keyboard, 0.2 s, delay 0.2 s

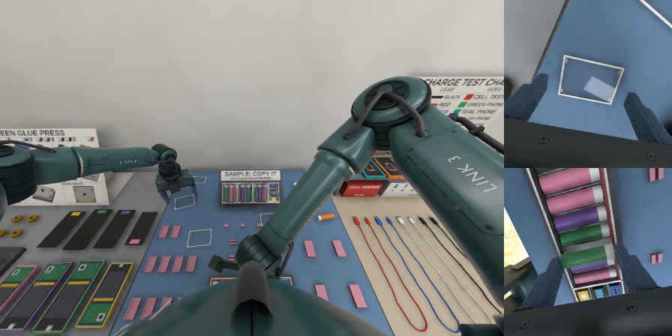R 9 503 109, -1 100 0, 0 0 100, 65. L -279 527 426, 0 100 1, 95 0 30, 95. Base. Head 0 41. Camera 564, 0 66 75, 100 0 0

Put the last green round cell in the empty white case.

R> f3 x2 L> d1 f5
